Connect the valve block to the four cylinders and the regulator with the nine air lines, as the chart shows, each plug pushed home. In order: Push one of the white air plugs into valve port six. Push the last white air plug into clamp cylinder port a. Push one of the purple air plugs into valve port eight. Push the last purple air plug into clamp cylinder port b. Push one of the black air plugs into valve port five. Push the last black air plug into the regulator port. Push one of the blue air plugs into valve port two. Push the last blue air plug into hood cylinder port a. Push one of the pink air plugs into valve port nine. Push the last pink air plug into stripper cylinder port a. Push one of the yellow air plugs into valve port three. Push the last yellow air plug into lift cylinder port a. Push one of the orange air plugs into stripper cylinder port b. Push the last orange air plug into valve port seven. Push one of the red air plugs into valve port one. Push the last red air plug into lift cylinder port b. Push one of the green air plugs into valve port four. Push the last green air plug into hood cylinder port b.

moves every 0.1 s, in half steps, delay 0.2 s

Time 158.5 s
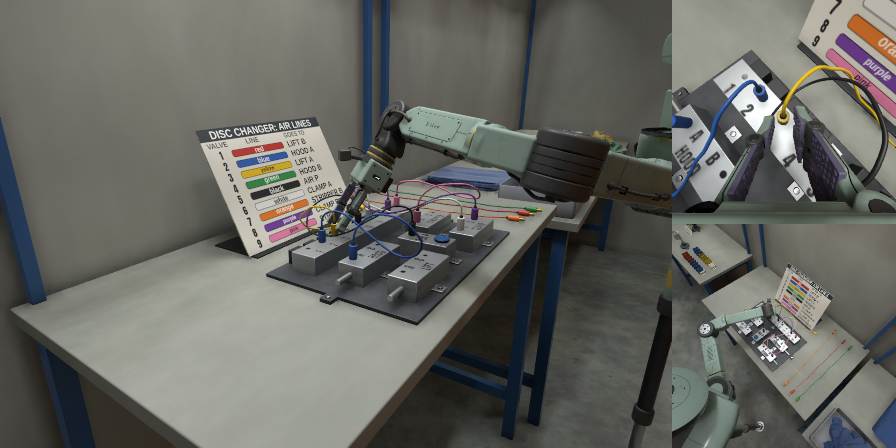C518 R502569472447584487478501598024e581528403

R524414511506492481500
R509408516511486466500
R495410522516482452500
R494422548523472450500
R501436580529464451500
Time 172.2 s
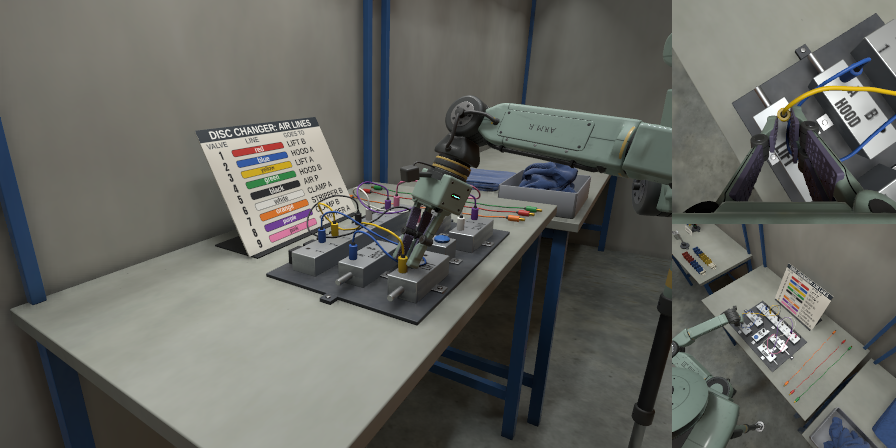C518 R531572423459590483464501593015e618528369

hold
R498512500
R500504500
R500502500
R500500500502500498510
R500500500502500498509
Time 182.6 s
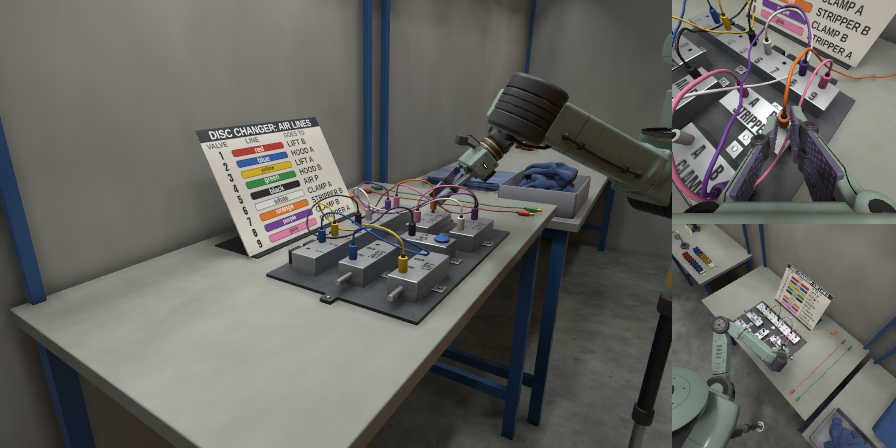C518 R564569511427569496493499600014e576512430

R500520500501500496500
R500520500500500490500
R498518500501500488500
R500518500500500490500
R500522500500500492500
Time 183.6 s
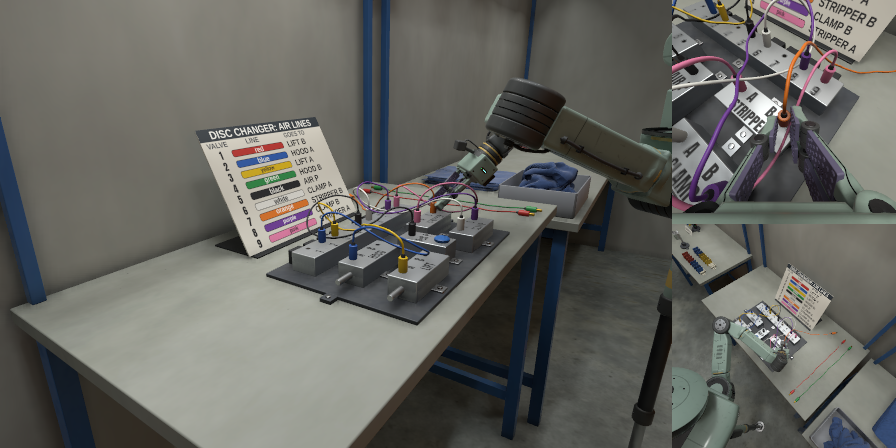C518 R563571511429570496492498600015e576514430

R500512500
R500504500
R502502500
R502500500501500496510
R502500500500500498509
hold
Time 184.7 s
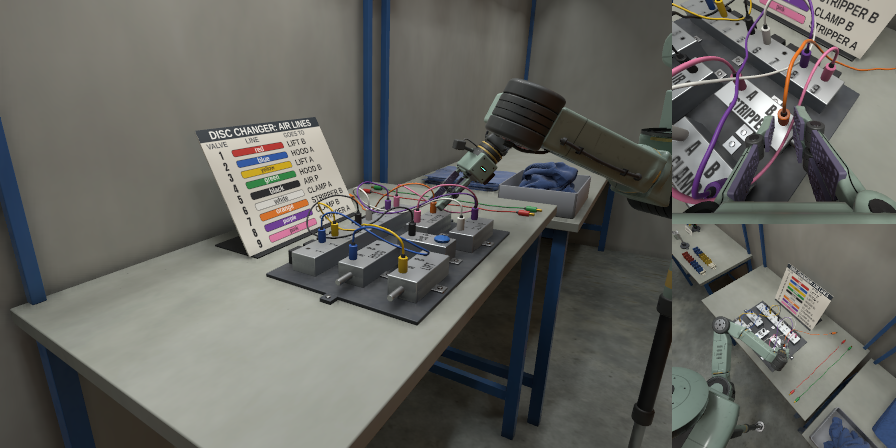C518 R566569511431572496493498600024e576513429

R516418512498526489500
R488412516497542483500
R463416519496556479500
R446422521495566476500e494552450
R444430525493572476500e486552479
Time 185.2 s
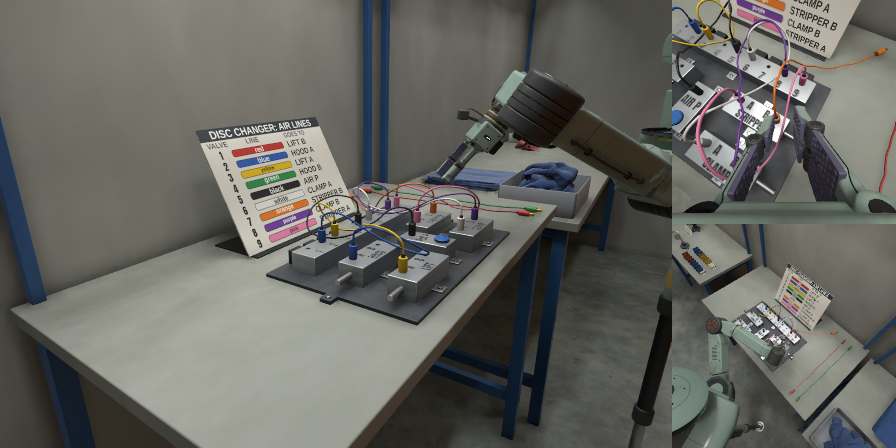C518 R566550514441580513521500598024e579513419

R448444532489576475500e478546510
R457460538487576477500e474534537
R464476544484578478500e473524560
R470486547483580482500e473516578
R473494550479582483500e480498594
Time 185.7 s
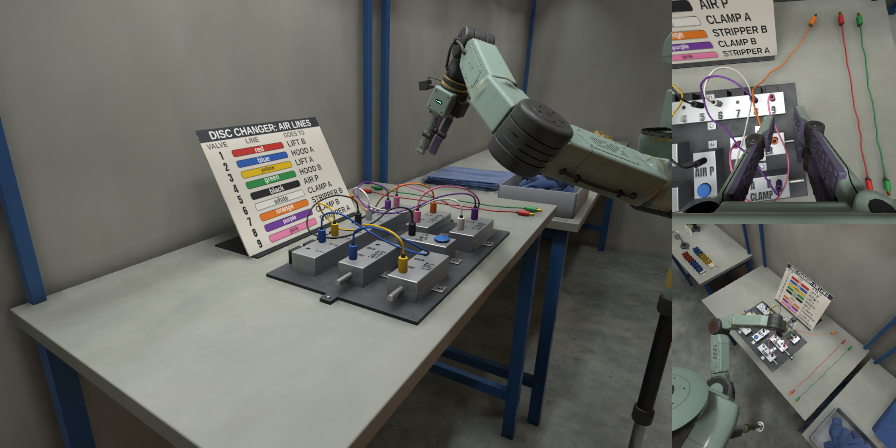C518 R554537522477592531577497564024e574523424

R479500553476584487500e493472601
R481504553475582491500
R482506556475584495500
R482512556474584497500e521468633
R484516558473586500500e537460637
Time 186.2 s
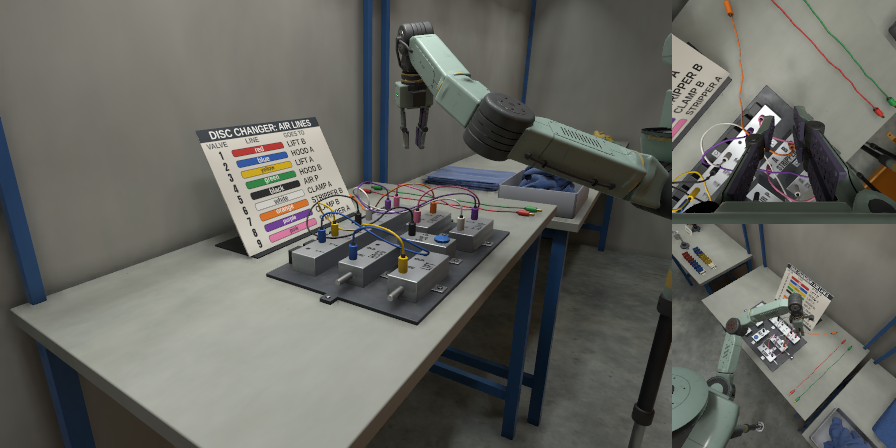C518 R548536536508598516600492497024e572519452

R486518556474582507500e552454630
R486520556473584511500e566458631
R482518556474584515500e570474621
R482518557478586518500e561496607
R481520559481586521500
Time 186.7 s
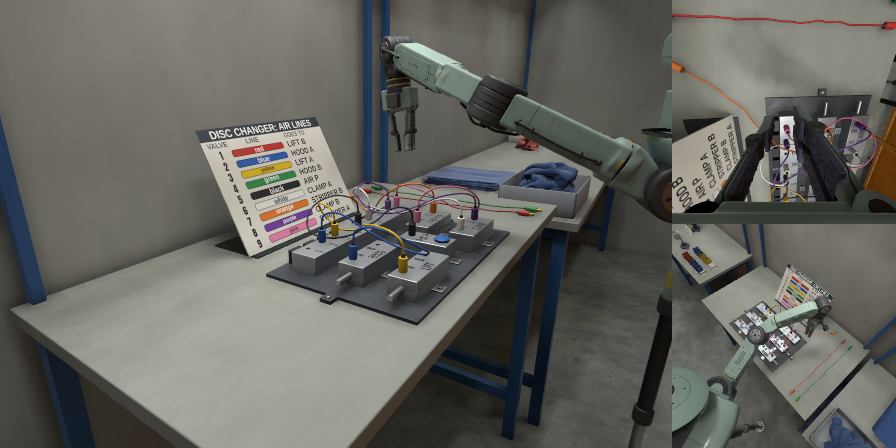C518 R544541552503598483566485426024e586510487

R481522561482586525500
R479524561484586527500
R477526559488584528500
R475528560492586527500
R473532560496586528500e469498455
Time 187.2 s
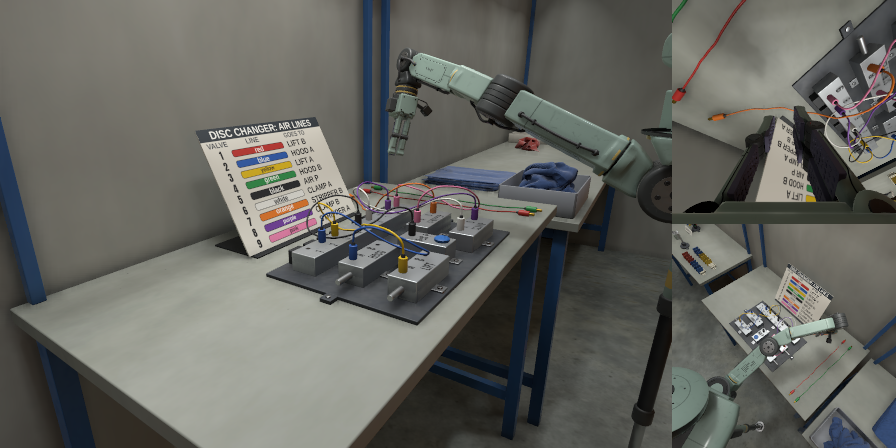C518 R540547566471593479507480402024e593511498

R469536561500586529500e450520445
R465542558502586527500e438546438
R459546557507584526500e439552432
R454552554511582525500
R450556545512572521500
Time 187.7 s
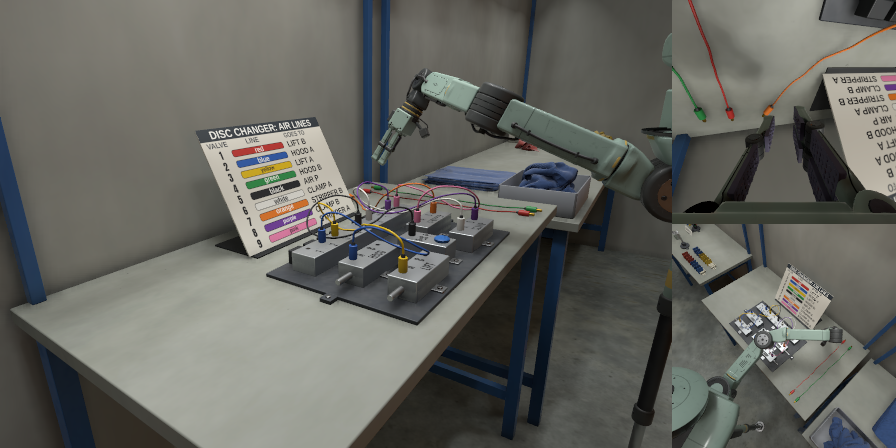C518 R532556581445583512442473423024e581518486

R447560536510562519500
R453554529511552515500e470546457
R462542523510542510500e479538465
R472528515509530508500
R484520509505518505500
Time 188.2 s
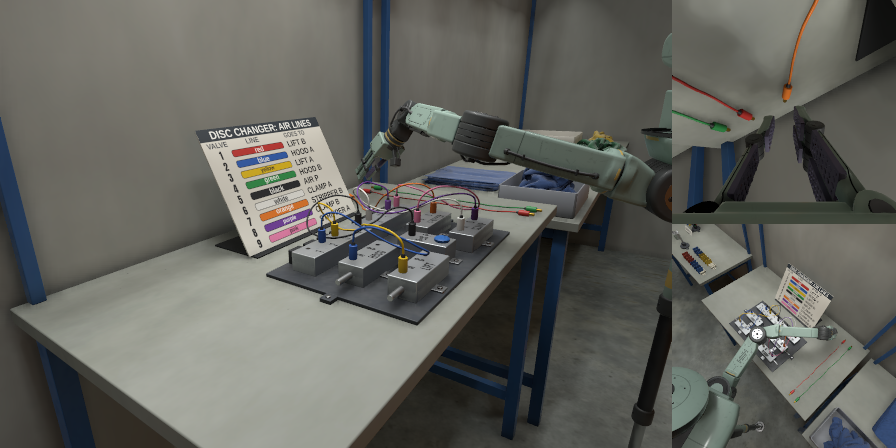C518 R519570591449573546415467459024e573529475

R493510505503510503500
R498504502
hold
hold
hold
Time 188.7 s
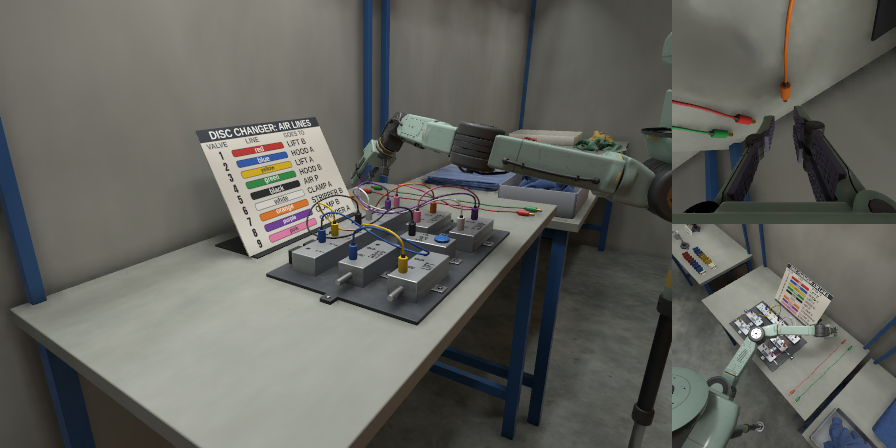C518 R517573592452570553412466466024e572532473

R492520498504502501500
R482540496507504504500
R477552493507502504500
R481548494505502503500
R487536495
R493524496
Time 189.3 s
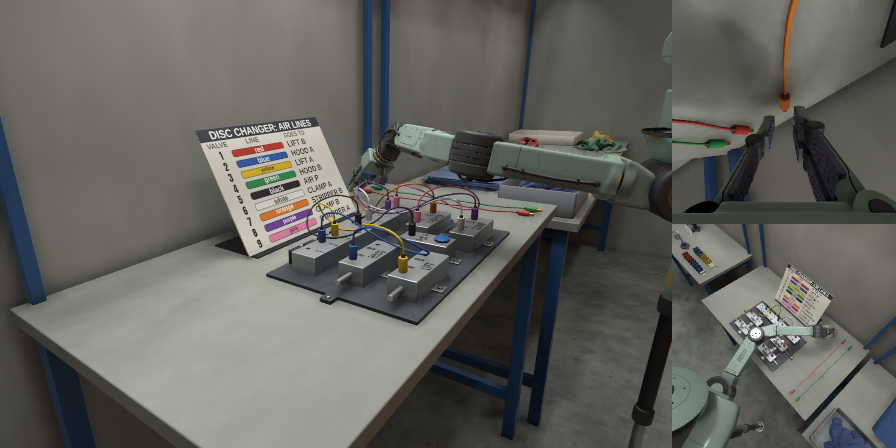C518 R513582591452567556413466466024e570538470

R495512497
hold
hold
R498506500500500500476
hold
hold
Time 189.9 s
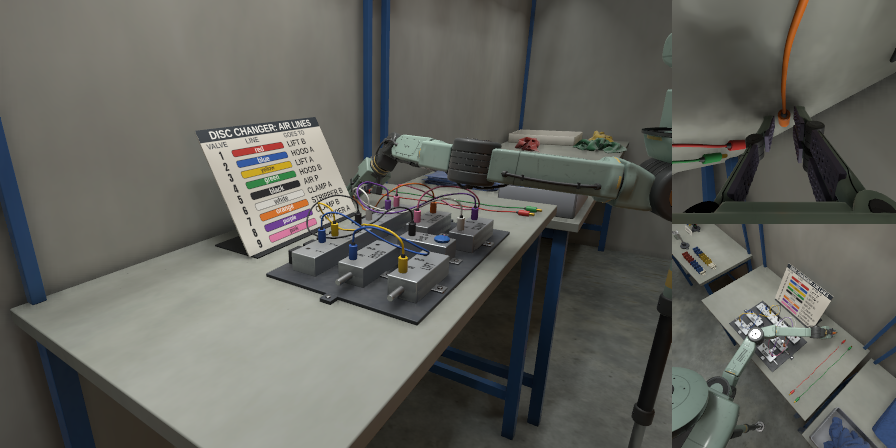C518 R513584591452566557412466466024e569540469

hold
hold
hold
hold
hold
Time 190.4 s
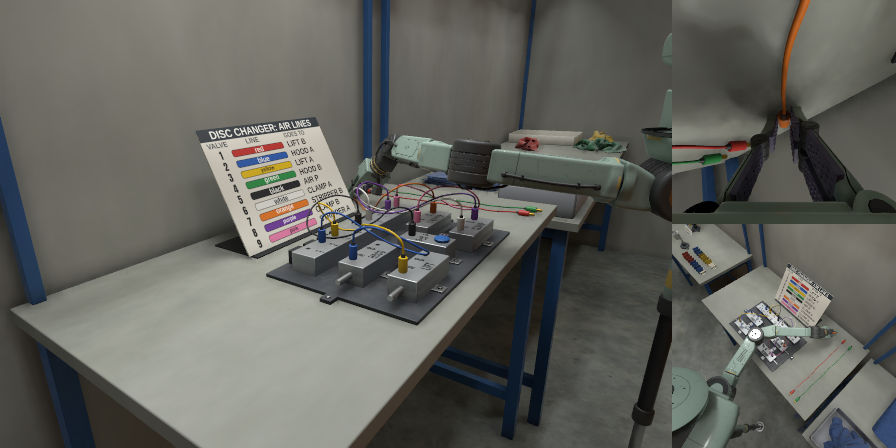C518 R512585591452566558412466466015e569540469

R506482501497498497500
R512462502493496496500
R513448497493490496500
R510448484491484494500
R504454472491480492500
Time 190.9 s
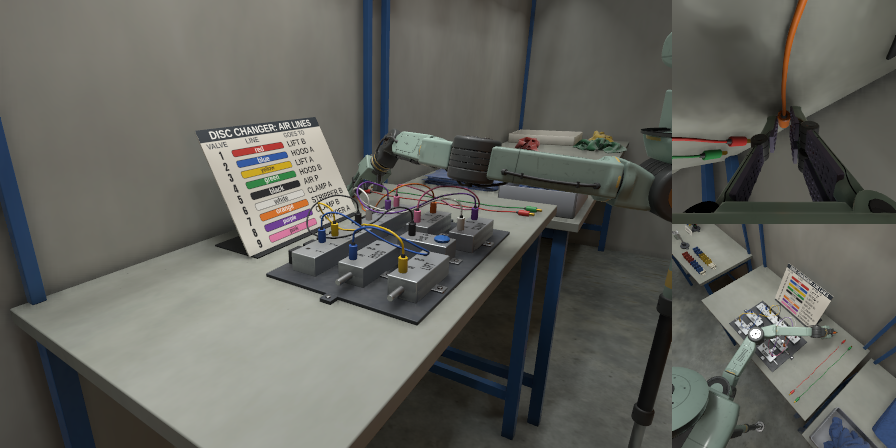C518 R514580591452569554413466465015e570535471

R500454463492476490500
R499454457494472489500
R496452450492468488500
R498448434489458483500
R499440416487446477500
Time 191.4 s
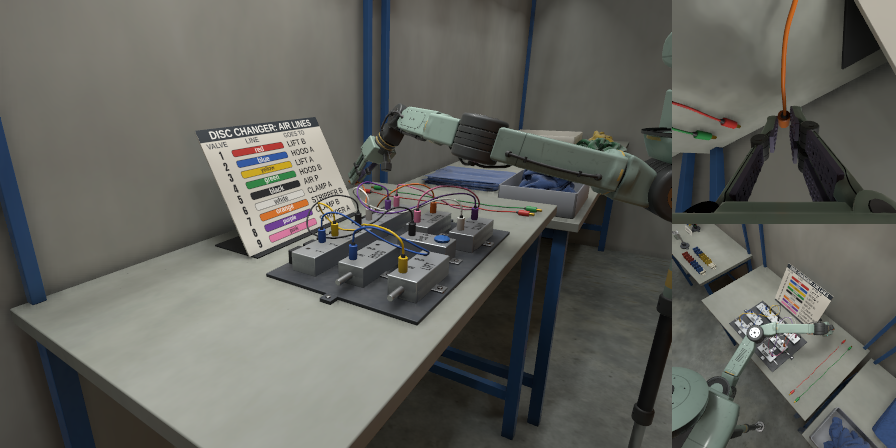C518 R514566581447576537420471447015e573525471

R502444402484436468500
R507452389484428462500
R512466384485426456500
R515476382488426452500
R515484379493424447500
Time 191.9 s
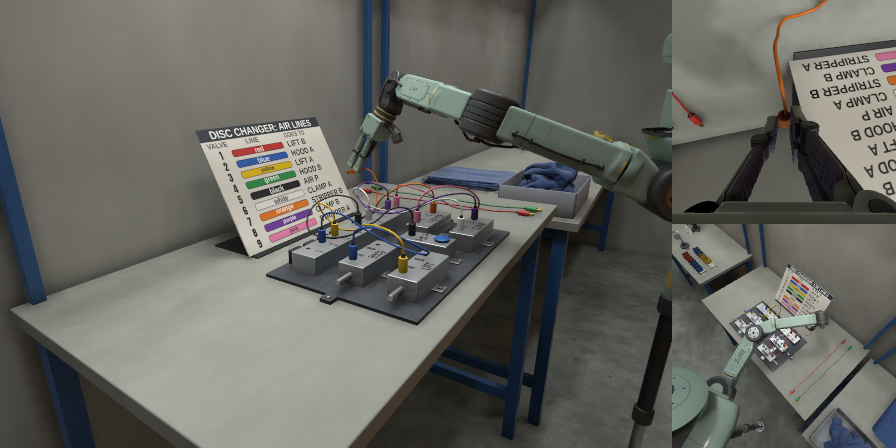C518 R515553555461592500453481414015e578516475

R519490381499424447500
R519494381505426446500
R520494377512426443500e479506443
R520496375520426445500e472498398
R519496379525426448500e473508357
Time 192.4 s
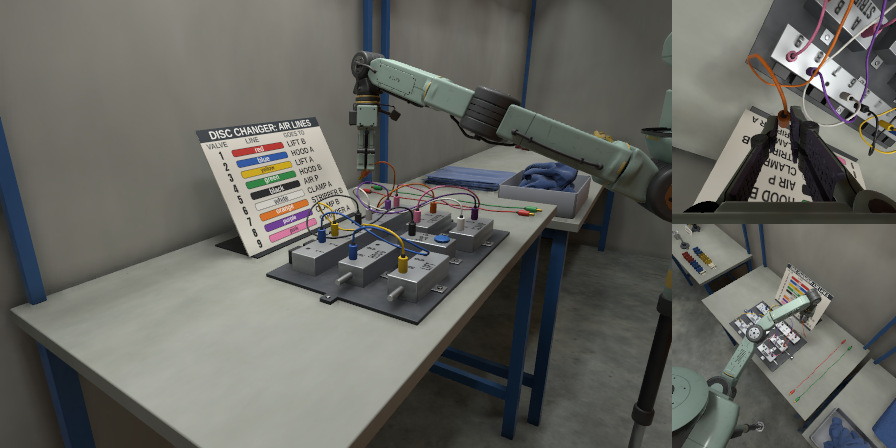C518 R520550525512599493510491401015e576517471

R516502397530428453500e479524340
R513510421534430456500
R510524455533434462500
R504534489531442470500
R499538512525452479500
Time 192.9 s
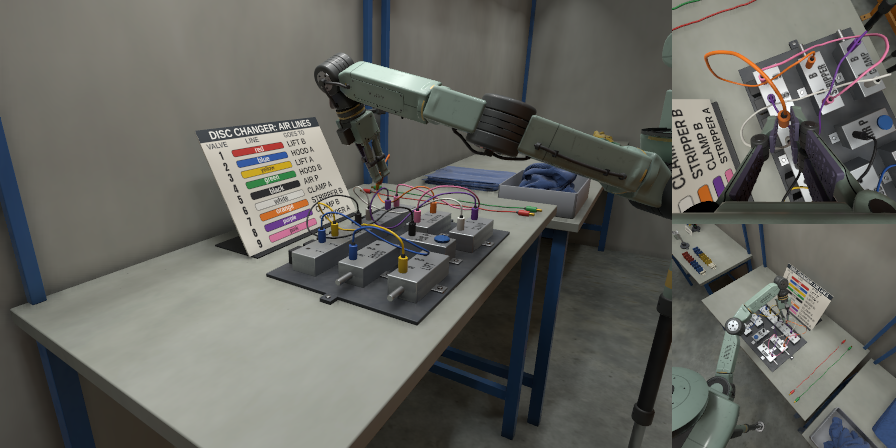C518 R524552502541584535566499425015e572523432

R497534522519462486500
R498526520514472491500
R497518514511482494500
R499510506507490497500
R500504502
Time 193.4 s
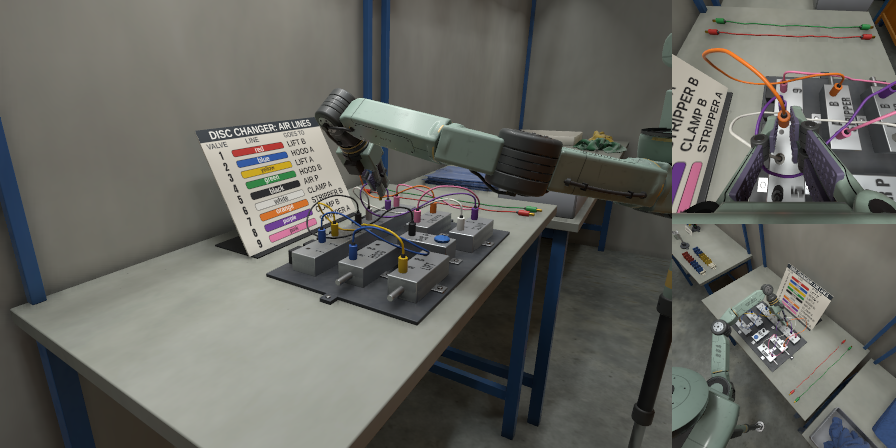C518 R524559505537572559585499448015e573532417

hold
hold
hold
R497512495
R496522491
R495534493
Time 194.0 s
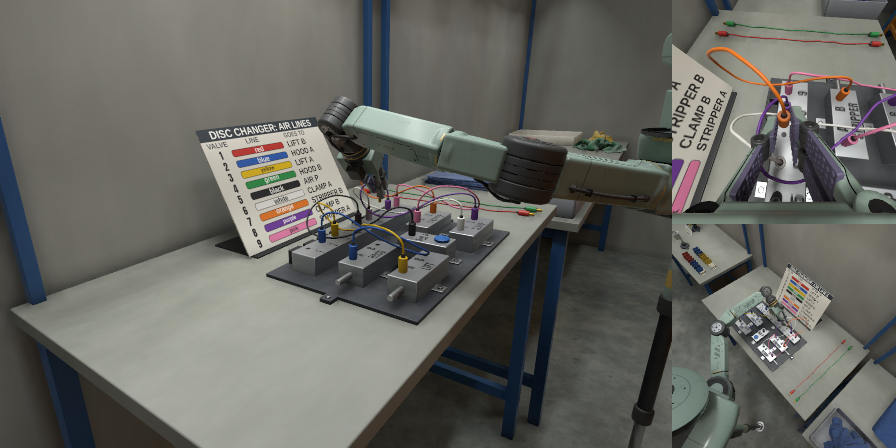C518 R523560506536571561587500450015e573533416

R498536498e502514492
R500530500e504508493
R500520498
R500518500
R500520500
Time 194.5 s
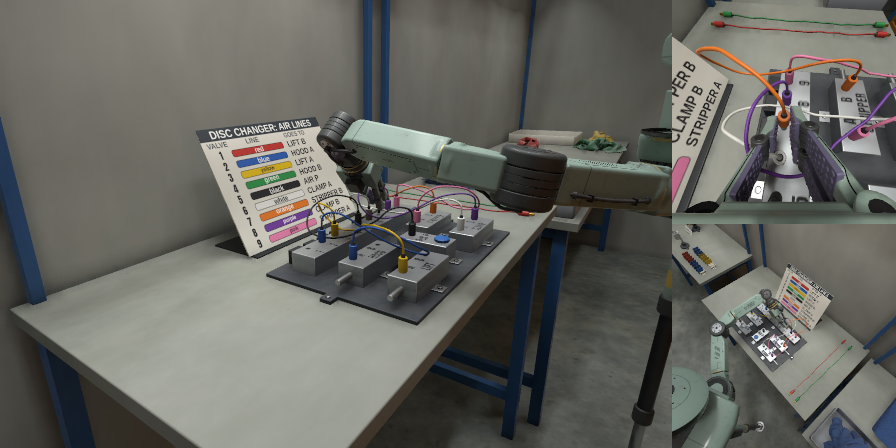C518 R523568505536570561587500450015e574536414

R500522500
R500526500
R500522500489500504500
R500522500479500510500
R502522500472498515500
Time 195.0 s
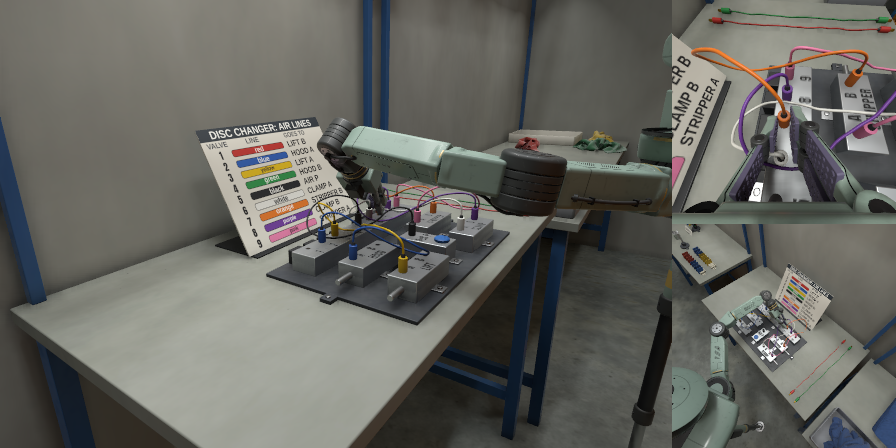C518 R523570505536570562586500450015e573537415

R502524500472498515500
R502524500480500508500
R500524500
hold
hold
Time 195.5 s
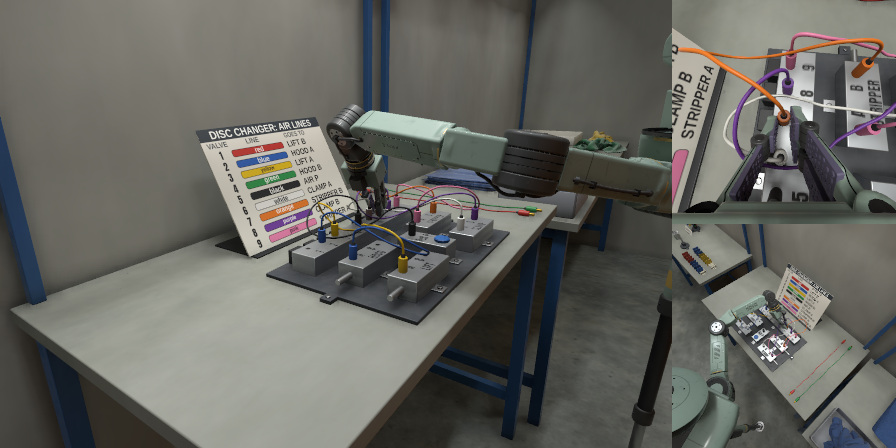C518 R523571505528582549587501450015e574530416

hold
R500512500
R500506500
R500502500496500501500
R500500500496500501510
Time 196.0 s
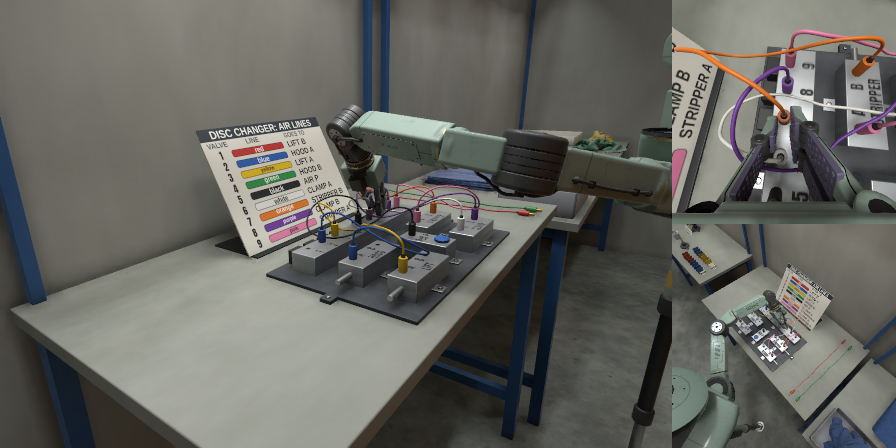C518 R523571505528583548587500450014e574530417

R500500500498500500509
hold
hold
R498496498
R494478489
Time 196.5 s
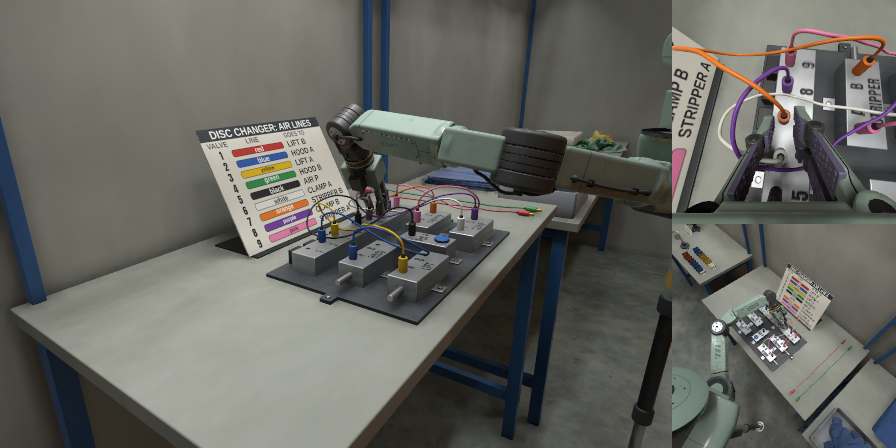C518 R523571505528583547587499450024e574530417

R488456479
R485430472500496502500
R487412475498494502500
R495400485498488502500e517442508
R509398498496482501500e522438503
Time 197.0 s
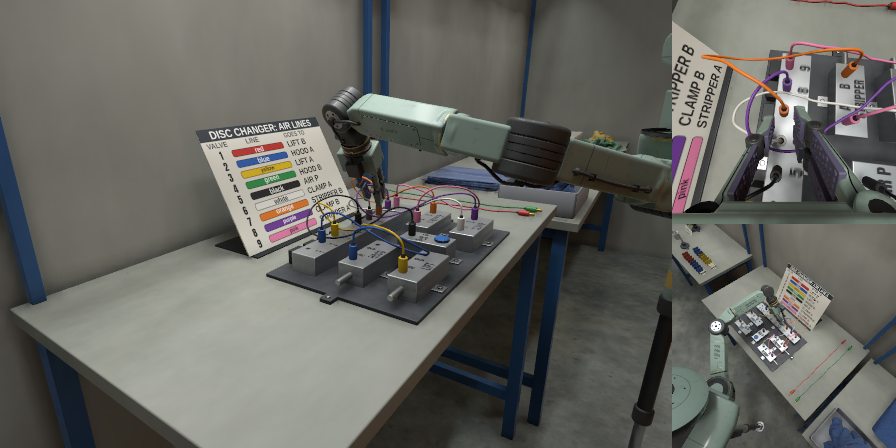C518 R520555499526584548588500453024e575524417

R538410512485470501500e527446487
R570428525475462503500e526458481
R599460535467458503500e522472484
R613488538461458500500e508486502
R620508542458458495500e491498525
